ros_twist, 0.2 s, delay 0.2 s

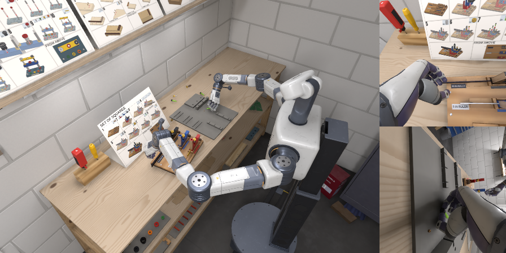R 574 -437 8, 43 25 -86, -51 86 0, 2, tips 17 33 106, 18 58 107, 6 43 73, -10 40 65, -21 39 59. L 690 153 147, -13 -40 -91, -94 -25 24, 18, tips 15 -31 124, 21 -64 125, 4 -63 125, -12 -64 122, -27 -66 110. Base. Camera 172 970 1253, 26 -67 -70, -93 -36 -1

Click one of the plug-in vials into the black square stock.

right_twist: {linear: {x: 0.000, y: 0.000, z: 0.035}, angular: {x: 0.00, y: 0.00, z: 0.00}}
right_gripper: {position: 0.000}
right_thumb: {thumb_x: 0.000, thumb_y: 0.000, thumb_z: 0.000}
right_index: {index_x: 0.000, index_y: 0.000, index_z: 0.000}
right_middle: {middle_x: 0.000, middle_y: 0.000, middle_z: -0.006}
right_ring: {ring_x: 0.000, ring_y: 0.000, ring_z: -0.006}
right_little: {little_x: 0.000, little_y: 0.005, little_z: -0.011}
left_twist: {linear: {x: 0.000, y: 0.000, z: 0.000}, angular: {x: 0.00, y: 0.00, z: 0.00}}
left_gripper: {position: 0.018}
left_thumb: {thumb_x: 0.000, thumb_y: 0.000, thumb_z: 0.000}
left_index: {index_x: 0.000, index_y: 0.000, index_z: 0.000}
left_middle: {middle_x: 0.000, middle_y: 0.000, middle_z: 0.000}
left_ring: {ring_x: 0.000, ring_y: 0.000, ring_z: 0.000}
left_little: {little_x: 0.000, little_y: 0.000, little_z: 0.000}
cmd_vel: {linear: {x: 0.000, y: 0.000}, angular: {z: 0.00}}
